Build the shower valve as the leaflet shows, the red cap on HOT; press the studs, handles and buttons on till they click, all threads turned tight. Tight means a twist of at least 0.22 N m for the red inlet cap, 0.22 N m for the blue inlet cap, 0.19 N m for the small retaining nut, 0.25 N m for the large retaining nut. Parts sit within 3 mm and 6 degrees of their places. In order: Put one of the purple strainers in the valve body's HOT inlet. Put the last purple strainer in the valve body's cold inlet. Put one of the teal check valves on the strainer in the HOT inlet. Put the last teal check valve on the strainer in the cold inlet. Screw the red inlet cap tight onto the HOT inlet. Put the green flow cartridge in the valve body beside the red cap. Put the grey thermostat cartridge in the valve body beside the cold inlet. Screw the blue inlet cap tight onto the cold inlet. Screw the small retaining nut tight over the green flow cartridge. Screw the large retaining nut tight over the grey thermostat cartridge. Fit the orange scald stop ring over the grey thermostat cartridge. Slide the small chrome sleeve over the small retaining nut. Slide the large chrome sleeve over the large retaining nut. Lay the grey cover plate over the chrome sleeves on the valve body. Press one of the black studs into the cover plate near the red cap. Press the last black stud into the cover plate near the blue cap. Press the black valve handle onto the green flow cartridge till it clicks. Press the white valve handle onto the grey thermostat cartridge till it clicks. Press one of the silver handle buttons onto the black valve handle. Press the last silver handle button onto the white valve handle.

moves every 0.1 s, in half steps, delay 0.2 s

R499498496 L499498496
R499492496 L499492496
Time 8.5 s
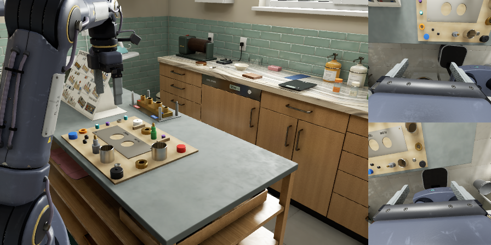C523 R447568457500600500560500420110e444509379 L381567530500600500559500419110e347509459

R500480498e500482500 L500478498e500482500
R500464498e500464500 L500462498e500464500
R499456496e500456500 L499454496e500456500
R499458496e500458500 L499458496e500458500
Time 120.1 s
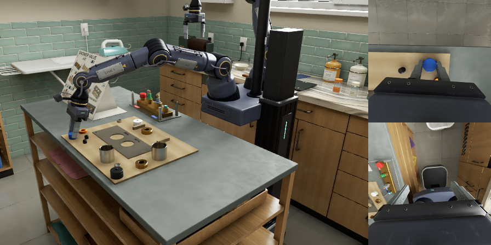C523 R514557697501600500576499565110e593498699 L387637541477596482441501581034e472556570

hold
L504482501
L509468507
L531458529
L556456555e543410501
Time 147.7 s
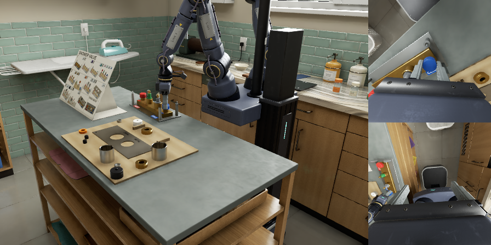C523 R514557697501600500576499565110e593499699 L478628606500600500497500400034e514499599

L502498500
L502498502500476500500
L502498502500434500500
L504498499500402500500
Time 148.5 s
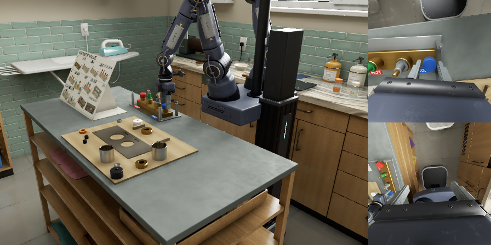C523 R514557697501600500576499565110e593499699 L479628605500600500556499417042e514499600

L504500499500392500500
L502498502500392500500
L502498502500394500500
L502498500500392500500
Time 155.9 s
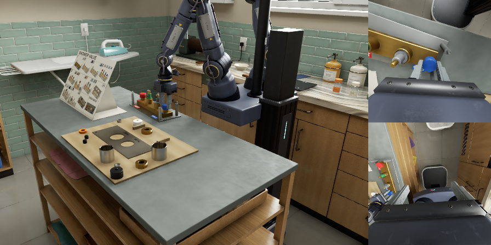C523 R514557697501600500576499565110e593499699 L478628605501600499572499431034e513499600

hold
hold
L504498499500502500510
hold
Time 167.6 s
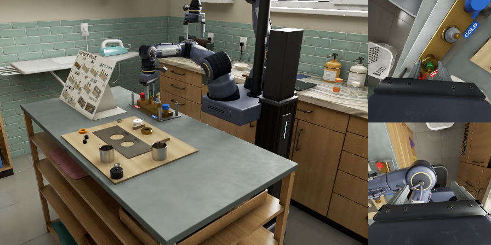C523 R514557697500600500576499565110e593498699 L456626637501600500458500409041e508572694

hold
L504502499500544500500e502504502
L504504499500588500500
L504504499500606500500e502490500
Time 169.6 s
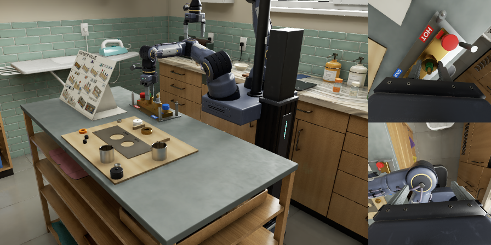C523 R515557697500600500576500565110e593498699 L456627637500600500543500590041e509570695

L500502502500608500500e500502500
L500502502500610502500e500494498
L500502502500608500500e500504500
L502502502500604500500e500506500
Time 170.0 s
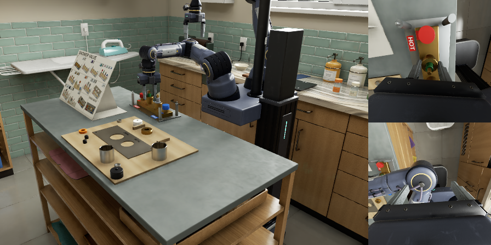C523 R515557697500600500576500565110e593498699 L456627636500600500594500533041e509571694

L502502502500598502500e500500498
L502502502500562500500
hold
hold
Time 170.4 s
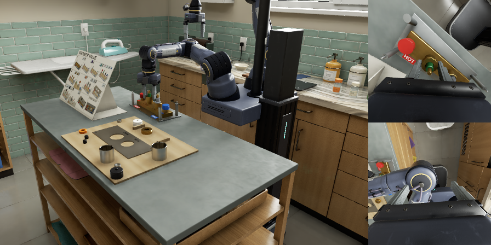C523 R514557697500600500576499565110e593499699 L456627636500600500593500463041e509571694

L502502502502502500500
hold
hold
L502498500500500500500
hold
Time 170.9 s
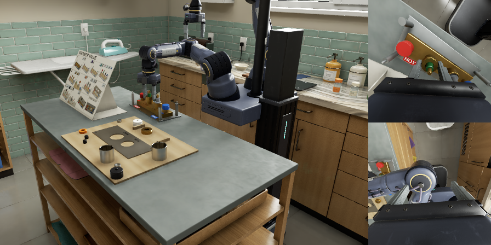C523 R514557697500600500576499565110e593499699 L456627636500600500591500459041e508570694

hold
hold
L502498500500500500510
L502498500500500500508
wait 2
L502498500500496500500
L502500500500464500500
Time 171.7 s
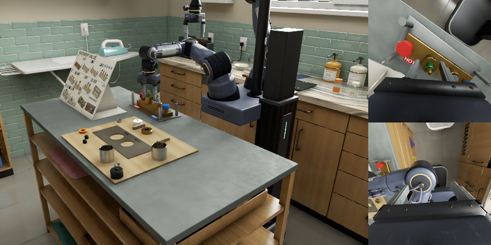C523 R515557697500600500576499565110e593499699 L456627637500600500591500459051e509570694

L502504502500420500500e500510500
L502502502500394500500e500520502
L502500500500388500500
L502498498500392502500e500508500
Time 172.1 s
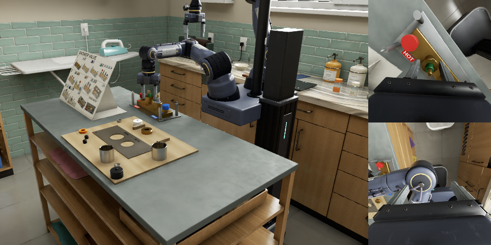C523 R515557697500600500576499565110e593499699 L456627637500600500600500497049e509571694

L504500499500392500500e498516498
L502500500502390500500e496516499
L502498500502388500500
L502498498500390500500e498508498
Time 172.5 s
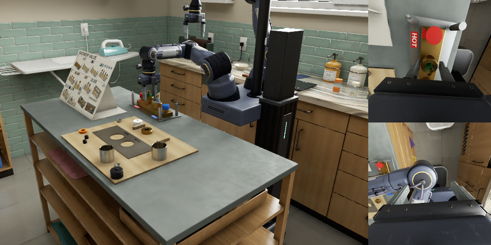C523 R515557697501600500576499565110e593499698 L456628637500600500570500571049e509574695

L502498500500392500500
L502498500500390500500e498512498
L502498500500388500500
L502500498500392500500e502478500
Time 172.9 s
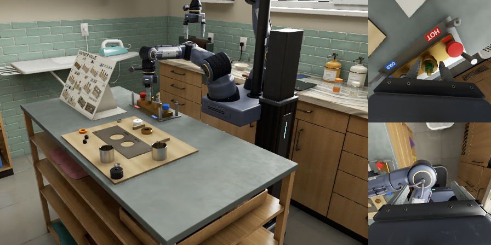C523 R515557697501600500576499565110e593499698 L456627637500600500495500600049e509575695

L502498500502388500500
L504498499500388500500e502496502
L504500499500390500500e498514498
L502500500500388500500e498512498
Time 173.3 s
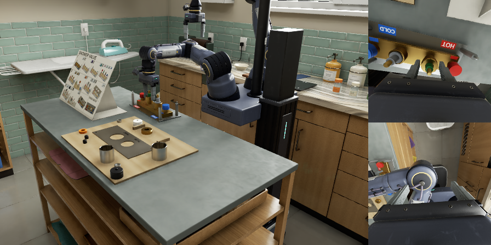C523 R514557697500600500576499565110e593499698 L456627637500600500430500572049e509572695

Re498504500 L502498500500390500500e498510498
L502496500500392500500e500510502
L502498498500390500500e498508500
L502500500500388500500
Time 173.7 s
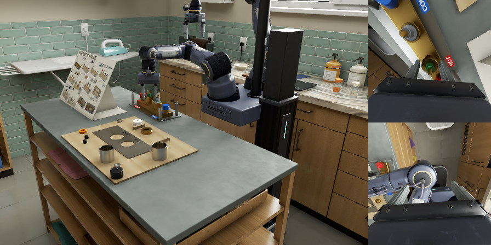C523 R514557697501600500576499565110e593499698 L456627637500600499401500488049e508575695

L502498500500392502500e502476498
L502498500500390502500
L502498500500392500500e500496500
L502498500500428500500
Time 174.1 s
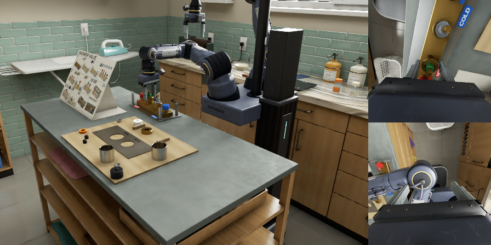C523 R514557697501600500576499565110e593499699 L456627637500600500442500418049e508574695

L502500500500468500500
hold
L502498500500502500481
hold
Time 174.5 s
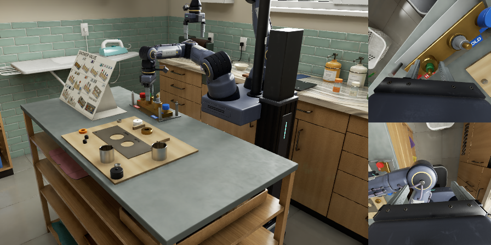C523 R514557697500600500576499565110e593498699 L456627637500600500482500402049e508573695

hold
hold
hold
hold
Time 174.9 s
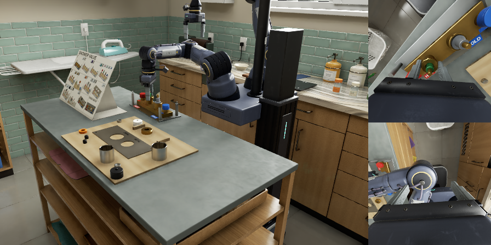C523 R514557697500600500576499565110e593498699 L456627637500600500481500402042e508573695

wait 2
L502498500500546500500e500500500
L502498500500592500500e502496502
L502498500500610500500e502488500
L502498500500608500500e502488500
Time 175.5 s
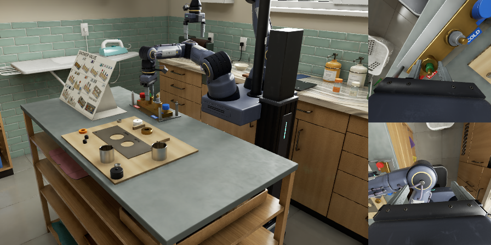C523 R514557697500600500576499565110e593498699 L456627637500600500459500409042e508573695

L502498500500610500500e502490500
L502498500500610500500e502498502
L502498500500612500500e498506498
L502498500500608500500e500502500
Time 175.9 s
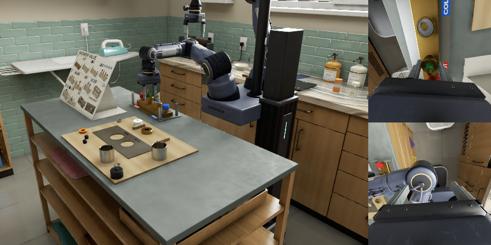C523 R515557697500600500576499565110e593499699 L456627637500600499405500468042e509571694

L502498500500612500500e500492498
L502498500500610500500e502498502
L502498500500610500500e498508498
L502498500500610500500e500500500
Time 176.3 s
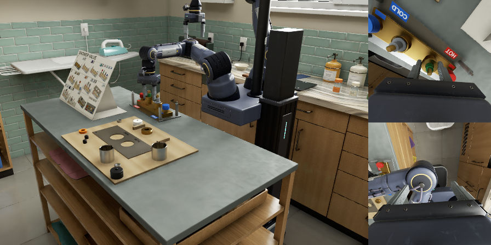C523 R515557697500600500576499565110e593499699 L456628637500600499412500548042e509570695

L502498500500612500500e500496500
L502498500500612500500e500502500
L502498500500612500500e498506498
L502498500500612500500e498500498
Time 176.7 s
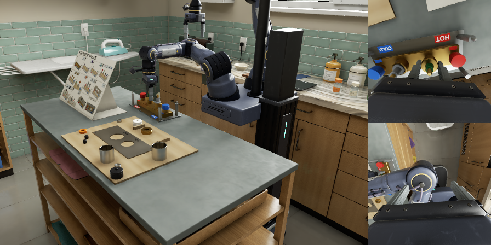C523 R514557697500600500576499565110e593498699 L456628637500600500475500597042e509571695

L502498500500610502500e500490498
L502498500500610502500e500502500
L502498500500612500500e500508502
L502498500500612500500e500502502
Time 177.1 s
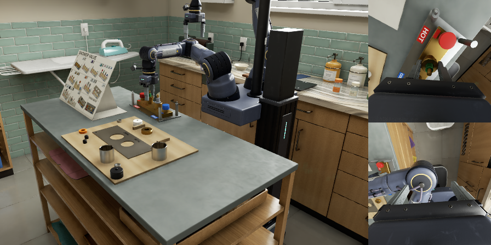C523 R515557697500600500576499565110e593499699 L456628637500600500554500584042e509570694

L502498500500610500500
L502498500500610500500e498504498
L502498500500610502500e498510498
L502498500500602502500
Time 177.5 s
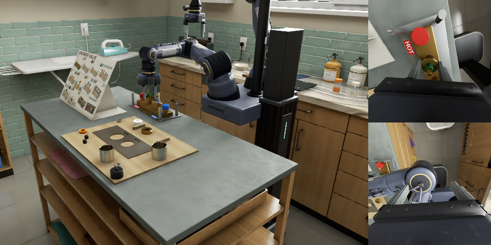C523 R514557697500600500576499565110e593498699 L456628637500600500599500517042e509570694

L502498500500564500500e502494502
hold
L502498500500504502500
hold
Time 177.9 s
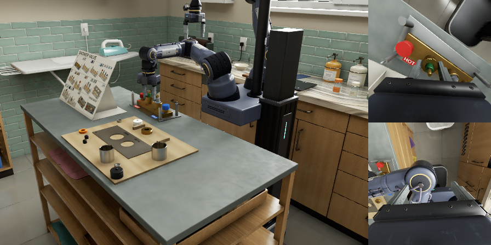C523 R515557697500600500576499565110e593499699 L456628637501600500591500459042e508570694

hold
L502498500500500500510
L502498500500500500507
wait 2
L502498500500492502500
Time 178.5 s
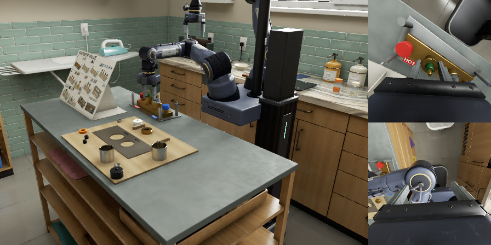C523 R515557697500600500576499565110e593499699 L456628637501600500591500458050e508571694

L502498500500454500500e503508504
L502500500500414500500
L502500500500394500500e498512498
L502498500500390500500e498516498
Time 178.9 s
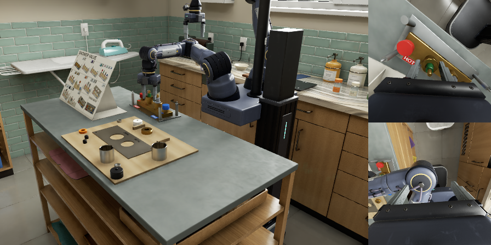C523 R514557697500600500576499565110e593498699 L456628637500600500593500464049e509571694

L502498500500390500500
L502498500500390500500e498508498
L502498500500390500500e500514502
L502500498500390500500e498516500
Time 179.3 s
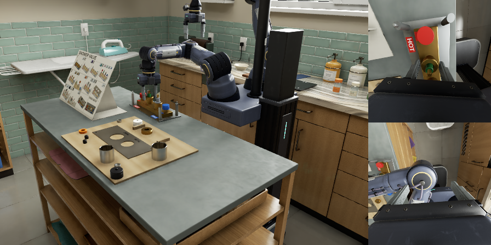C523 R515557697501600500576499565110e593499698 L456628637500600500587500550049e509573695

L502500498502392500500
L502498498502388500500e498506500
L502496500500390500500e498512498
L502498500500392500500
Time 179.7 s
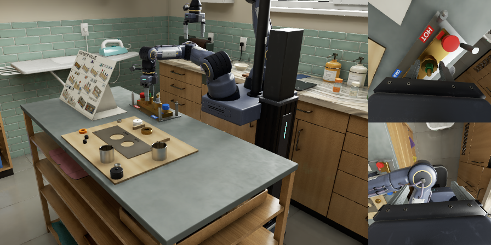C523 R514558697500600500576499565110e593498699 L456628637500600500522500598049e508575695

L502500500500390500500e504478501
L504500499500390500500
L502498500500388500500e502494502
L502498500500388500500e498506498
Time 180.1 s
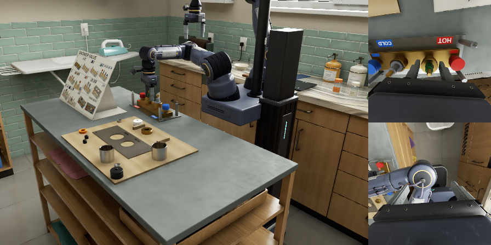C523 R514557697500600500576499565110e593499699 L456628637500600500444500583049e509574695

L502498500500388500500e498508498
L502498500500390500500e500512502
L502496500500392502500e498510498
L502500498500390502500e498508498
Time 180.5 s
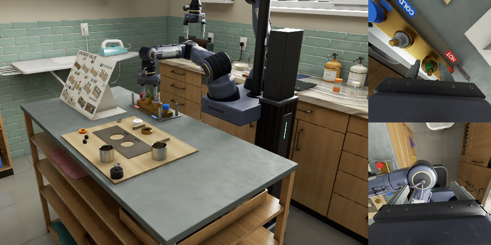C523 R515558697501600500576499565110e593499699 L456628637501600499401501513049e509574695

L504500499500390500500e498512498
L502498500502390500500
L502498500500390500500e502474500
L502498500500396500500
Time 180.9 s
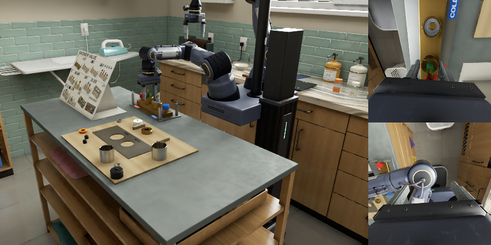C523 R515557697501600500576499565110e593499699 L456628637500600499423500437049e508576695

L502498500500436500500
L502498500500478500500
L502498500
L502498500500500500481
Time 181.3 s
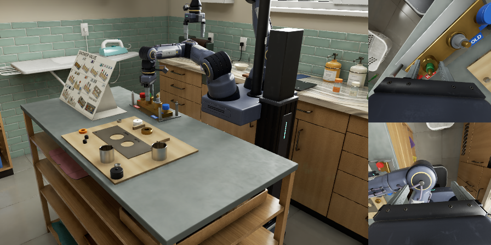C523 R515557697500600500576499565110e593498699 L456628637501600500477500403049e508572694

hold
hold
hold
hold
hold
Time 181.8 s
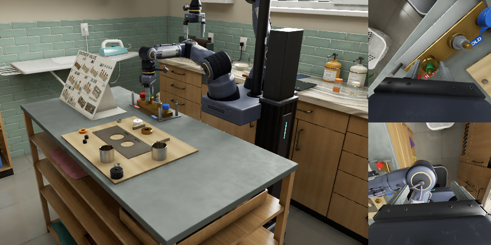C523 R514557697500600500576499565110e593498699 L456628637501600500482500402045e508572694

hold
hold
L502498500500546502500e502504502
L502498500500592502500
L502500500500610500500e502488500
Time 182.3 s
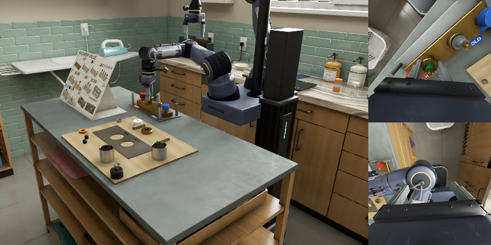C523 R514557697500600500576499565110e593498699 L456628637501600500478500402042e508572694

L502500500500612500500e500492498
L502500500500608500500e500494498
L502500500500610500500e500504500
L502500500500612500500e500506500
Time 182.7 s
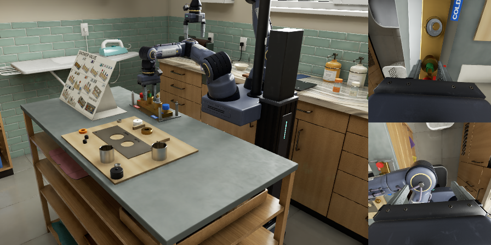C523 R515557697501600500576499565110e593499699 L456628637501600500414500448042e509571694

L502500500500610500500e502500502
L502500500500612502500e502494500
L502500500500610502500e500508500
L502500500500610500500e498508498
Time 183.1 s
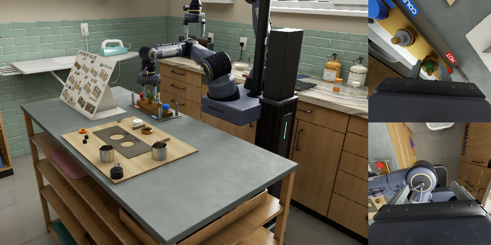C523 R515557697500600500576499565110e593499699 L456628637500600499404500528042e509571694

L502498500500612500500e502496502
L502498500500610502500e502490500
L502500500500610500500e498504498
L502498500500612500500e500510502
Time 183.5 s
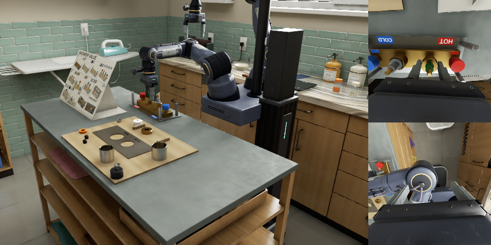C523 R514557697500600500576499565110e593499699 L456628637500600500455500590042e509571695

L502498500500612502500
L502500500500612502500e502490500
L502500500500612500500e498506498
L502498500500612500500e498510500
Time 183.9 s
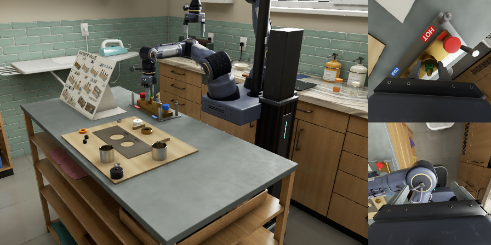C523 R514557697500600500576499565110e593498699 L456628637499600500535500594042e509570695

L502498500500612500500e498500498
L502498500500610500500e498498498
L502498502500608500500e498506498
L502498502500608500500e498504498
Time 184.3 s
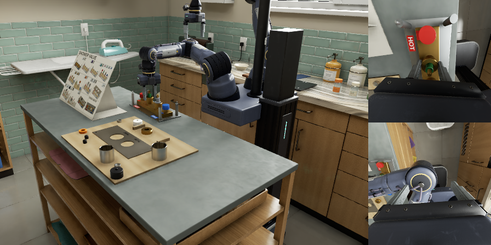C523 R515557697501600500576499565110e593499699 L456628637500600500593500536042e509571694

L502498502500602502500
L502498502500566502500e502494500
L502498500500524500500
hold
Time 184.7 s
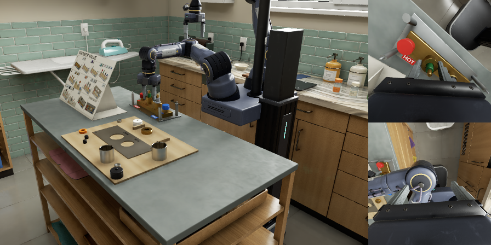C523 R514557697500600500576499565110e593498699 L456628637500600500593500463042e509570694

hold
L502498502500500500510
L502498502500500500507
hold
hold
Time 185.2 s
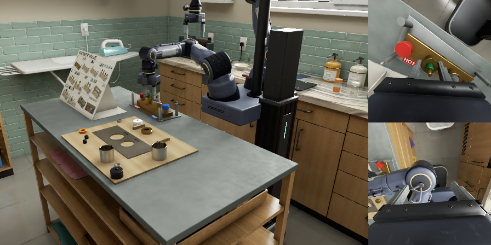C523 R514557697500600500576499565110e593499699 L456628637500600500591500459042e509571694

L502500498500492500500
L502500498500454500500e500508502
L502498498500414500500
L502498500500392500500e498510498
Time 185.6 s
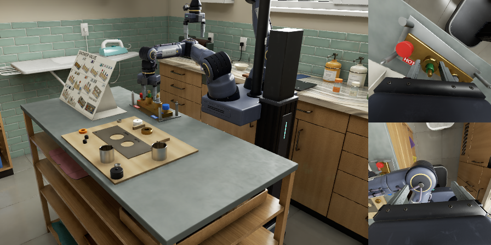C523 R515557697500600500576499565110e593499699 L456628637500600500593500464049e509571694

L502498500500390500500e503514504
L502498500500392500500e503514504
L502498498500388500500e500510502
L502500498500390500500e498508498
